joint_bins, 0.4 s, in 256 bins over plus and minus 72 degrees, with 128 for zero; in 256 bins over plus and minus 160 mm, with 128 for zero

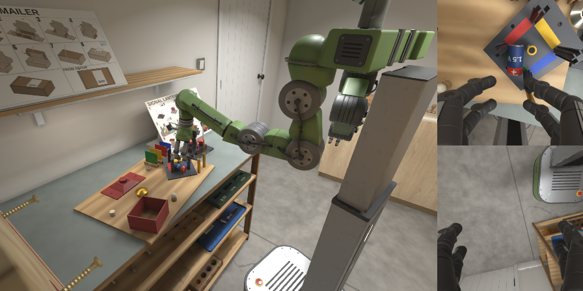R joints 73 -61 96 76 122 145 -41, 164 -463 89, 0 0 -100, 0 100 0, 126, tips 18 -74 147, 18 74 147, -18 74 147, -18 -74 147. L joints 18 -14 90 35 123 141 -135, 494 341 117, 2 5 -100, 47 -88 -3, 38, tips 18 27 147, 18 -27 147, -18 -27 146, -18 27 147. Torso joints 735. Base. Camera -237 794 635, 66 -58 -48, -65 -76 3

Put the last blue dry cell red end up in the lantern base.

128 128 128 128 128 128 128 255 128 128 128 128 128 128 128 128 128 128 128 128 128 128 126 129 129 126 129 78 128 128 128 128 128 128 128 128 128 128 128 128 128 128 128 128
